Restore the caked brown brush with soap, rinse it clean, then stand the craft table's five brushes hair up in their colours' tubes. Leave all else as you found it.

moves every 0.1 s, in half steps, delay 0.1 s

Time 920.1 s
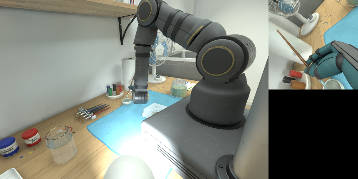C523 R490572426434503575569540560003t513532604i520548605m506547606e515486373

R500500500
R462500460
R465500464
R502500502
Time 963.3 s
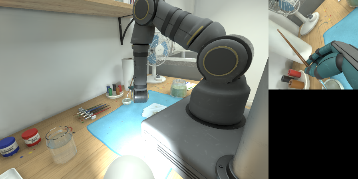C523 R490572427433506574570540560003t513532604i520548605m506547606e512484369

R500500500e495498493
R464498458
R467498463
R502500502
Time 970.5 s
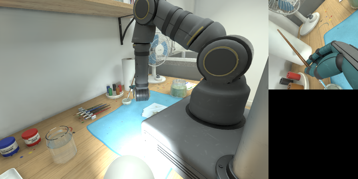C523 R491572429433508573570540560003t513532604i520548605m506547606e512484368

R464498456
R467498463
R502500502
R534500542
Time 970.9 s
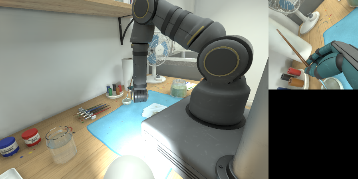C523 R488572424433508573570540560003t513532604i520548605m506547606e511483367

R538500544
R500500500
R464500456
R467500463
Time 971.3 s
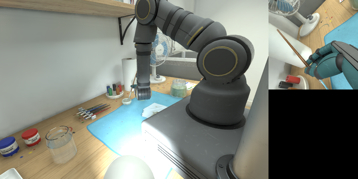C523 R489572426432508573570540560003t513532604i520548605m506547606e512483367

R502500502
R532500539
R538500542
R500500500
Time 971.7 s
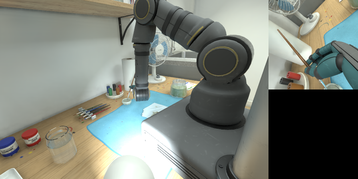C523 R491572429433508573570540559003t513532604i520548605m506547606e513484369

R464498458
R467498463
R502500502
R534500540
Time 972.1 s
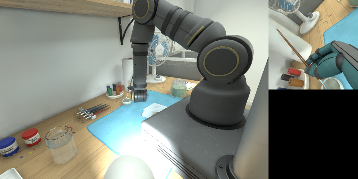C523 R488572425433508573570540560003t513532604i520548605m506547606e511483367

R538500542
R502500500
R462500456
R467500463
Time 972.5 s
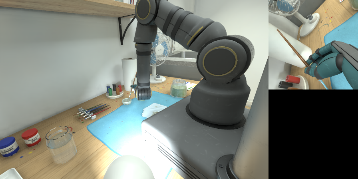C523 R491572428433508573570540560003t513532604i520548605m506547606e513483369

R502500502
R534498540
R538498544
R500498500e495500495
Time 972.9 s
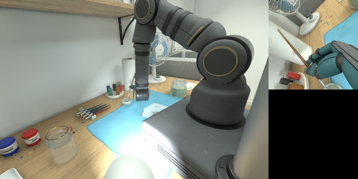C523 R491572429433508573570540559003t513532604i520548605m506547606e513483369

R462500458
R467500463
R504500503
R534500540
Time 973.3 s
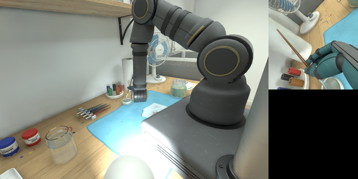C523 R488572425433508573570540560003t513532604i520548605m506547606e511483367

R538500542
R500500498
R464500458
R467500463
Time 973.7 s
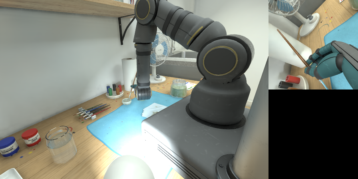C523 R489572426432508573570540560003t513532604i520548605m506547606e511483367

R502500502
R534500540
R538500544
R502500502
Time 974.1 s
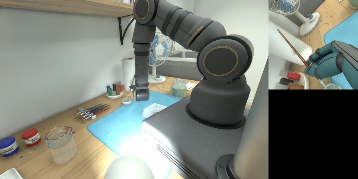C523 R490572428433508573570540560003t513532604i520548605m506547606e512483368

R468498461
R471498465
R498500498
R515500519
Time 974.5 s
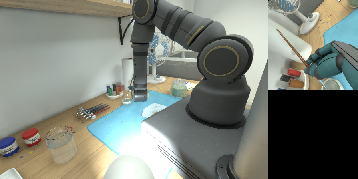C523 R488572425433508573570540560003t513532604i520548605m506547606e511483367

hold
hold
hold
R510500514
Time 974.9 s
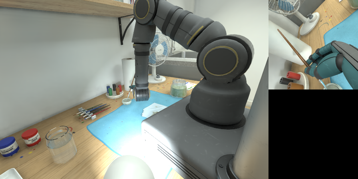C523 R489572426433508573570540560003t513532604i520548605m506547606e512483368

R515500521498500498500
R493500495
R467498463
R474498470
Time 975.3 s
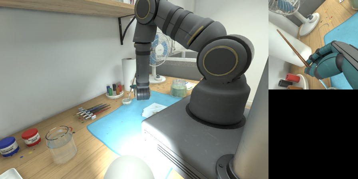C523 R488572426433509573570540559003t513532604i520548605m506547606e512483367

R507500507
R534500540
R536500542
R500498500
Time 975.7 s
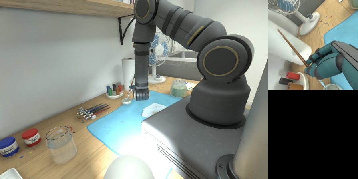C523 R491572429433509573570540559003t513532604i520548605m506547606e513483369

R464500458
R469500463e481500479
R504500503
R532500539
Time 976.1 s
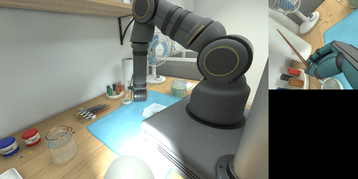C523 R488572425433509573570540559003t513532604i520548605m506547606e511483366

R538500544
R500500500
R464500456
R467500463
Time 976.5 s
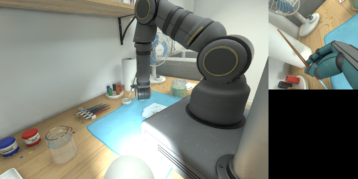C523 R489572426433509573570540559003t513532604i520548605m506547606e511483367

R502498502
R534500540
R538500542
R500500500
